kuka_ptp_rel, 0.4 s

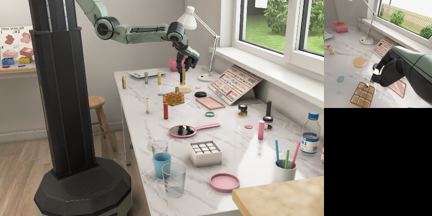R joints -33 28 66 41 -88 -49, 455 431 171, -36 0 -93, 0 100 0, 6, tips 22 37 148, 22 71 150, 8 54 76, -14 51 67. Torso joints 779. Base. Camera 1695 -602 553, -76 55 -34, 59 80 -3

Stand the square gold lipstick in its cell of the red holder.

PTP_REL {A1 4.63, A2 1.39, A3 -5.54, A4 5.83, A5 -1.35, A6 -4.88}
GRIP(0.0)
